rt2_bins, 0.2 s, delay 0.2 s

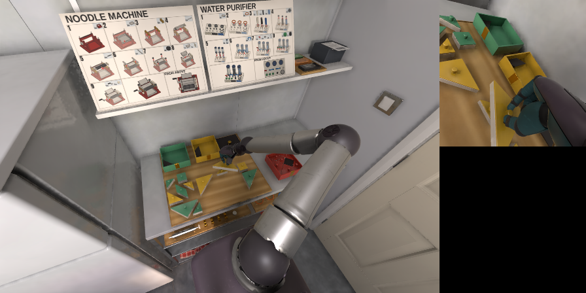R 549 -105 934, 0 -1 -100, 87 49 -1, 1, tips 15 34 125, 16 58 126, 7 43 69, -10 41 61, -21 40 55. Base. Camera 16 125 1697, 63 -23 -74, -34 -94 0

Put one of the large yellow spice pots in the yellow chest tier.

0 165 144 128 128 128 160 255 128 128 128 128 128 128 128 128 128 128 128 128 128 128 128 128 128 128
